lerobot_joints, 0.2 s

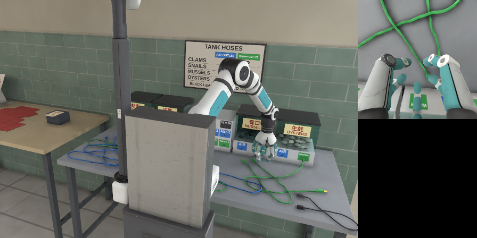R joints 26 38 93 1 46 -71, 589 -253 68, 4 0 -100, 71 70 2, 52, tips 0 -34 147, 32 -11 147, 20 28 147, -20 28 147, -33 -10 147. Torso joints 619. Base. Camera -824 -307 751, 88 34 -34, 37 -93 2
{"j1.pos": 25.9, "j2.pos": 38.2, "j3.pos": 93.4, "j4.pos": 1.2, "j5.pos": 46.4, "j6.pos": -71.5, "grip.pos": 33, "thumb_x.pos": 0.0, "thumb_y.pos": -34.1, "thumb_z.pos": 146.5, "index_x.pos": 32.4, "index_y.pos": -10.6, "index_z.pos": 146.6, "middle_x.pos": 19.7, "middle_y.pos": 27.6, "middle_z.pos": 146.8, "ring_x.pos": -20.3, "ring_y.pos": 28.1, "ring_z.pos": 146.5, "little_x.pos": -32.6, "little_y.pos": -10.5, "little_z.pos": 146.6, "t1.pos": 619.4, "forward.pos": 0.0, "left.pos": 0.0, "turn_left.pos": 0.0}

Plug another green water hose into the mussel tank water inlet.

{"j1.pos": 21.5, "j2.pos": 40.4, "j3.pos": 90.9, "j4.pos": 0.3, "j5.pos": 48.2, "j6.pos": -71.1, "grip.pos": 33, "thumb_x.pos": 0.0, "thumb_y.pos": -34.3, "thumb_z.pos": 146.4, "index_x.pos": 32.2, "index_y.pos": -10.1, "index_z.pos": 146.6, "middle_x.pos": 20.2, "middle_y.pos": 27.9, "middle_z.pos": 146.9, "ring_x.pos": -20.2, "ring_y.pos": 27.8, "ring_z.pos": 146.4, "little_x.pos": -33.3, "little_y.pos": -10.7, "little_z.pos": 146.7, "t1.pos": 619.4, "forward.pos": 0.0, "left.pos": 0.0, "turn_left.pos": 0.0}
